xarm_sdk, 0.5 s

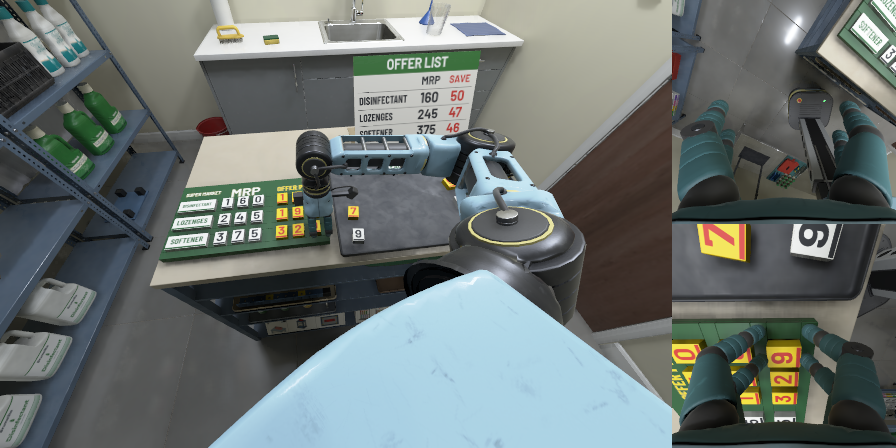R 399 -236 44, 1 0 -100, -84 54 -1, 37, tips 19 -27 131, 19 26 131, -19 26 131, -19 -26 131. L 473 273 277, 0 0 -100, 0 -100 0, 112, tips 19 66 131, 19 -66 131, -19 -66 131, -19 66 131. Base. Head -40 54. Camera 109 -47 527, 44 -37 -81, -64 -77 0
right.set_servo_cartesian([398.8, -235.7, 44.0, -179.7, 0.2, -122.7])
right.set_gripper_position(285)
right.move_thumb(18.6, -27.1, 131.1)
right.move_index(18.6, 26.5, 131.2)
right.move_middle(-18.6, 26.2, 130.8)
right.move_ring(-18.6, -26.4, 130.8)
left.set_servo_cartesian([472.6, 272.7, 276.7, 180.0, 0.1, 0.0])
left.set_gripper_position(850)
left.move_thumb(18.6, 66.1, 131.0)
left.move_index(18.6, -66.1, 131.0)
left.move_middle(-18.6, -66.1, 131.0)
left.move_ring(-18.6, 66.1, 131.0)
base.move(0.0, 0.0, 0.0)
head.move(-40.0, 54.3)

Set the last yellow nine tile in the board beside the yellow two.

right.set_servo_cartesian([398.8, -235.3, 36.5, -179.6, 0.2, -122.7])
right.set_gripper_position(289)
right.move_thumb(18.6, -27.6, 131.1)
right.move_index(18.6, 26.7, 131.2)
right.move_middle(-18.6, 22.2, 129.8)
right.move_ring(-18.6, -22.5, 130.8)
left.set_servo_cartesian([472.4, 272.8, 276.8, 180.0, 0.1, 0.0])
base.move(-0.1, 0.0, 0.0)
